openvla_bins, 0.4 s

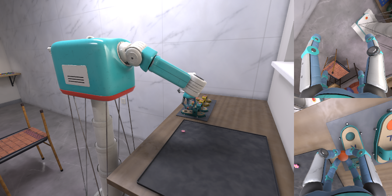R 298 67 1092, 5 95 32, 100 -4 -5, 22, tips 0 -18 123, 18 0 122, 0 18 122, -17 0 122. L -457 -279 1347, 5 94 33, 87 13 -48, 126, tips 0 73 123, 73 0 123, 0 -73 123, -73 0 123. Base. Camera 509, -5 -94 -33

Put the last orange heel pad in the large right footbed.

123 138 159 128 125 126 14 128 128 128 128 128 128 128 128 128 128 128 128 128 128 128 128 128 128 255 128 128 128 128 128 128 128 128 128 128 128 128 128 128 128
